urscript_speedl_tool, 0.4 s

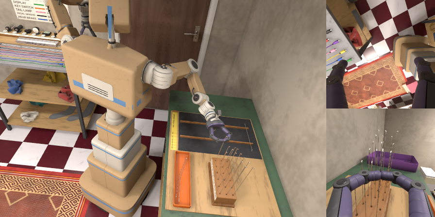R 358 799 663, 21 0 -98, -98 -3 -21, 0, tips 0 -6 129, 0 5 130. L -466 786 1531, 0 100 0, 89 0 -47, 126, tips 0 75 146, 0 -74 147. Base. Camera 1030, 6 68 73, 100 -9 0

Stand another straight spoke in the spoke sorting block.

speedl(in_tool([-0.024, 0.002, -0.002, 0.00, 0.00, 0.00]), a=5) # right
rq_move(255) # right
set_thumb([0.000, 0.000, 0.000]) # right
set_index([0.000, 0.000, 0.000]) # right
speedl(in_tool([0.000, 0.000, 0.000, 0.00, 0.00, 0.00]), a=5) # left
rq_move(0) # left
set_thumb([0.000, 0.000, 0.000]) # left
set_index([0.000, 0.000, 0.000]) # left
set_base([0.000, 0.000, 0.000])
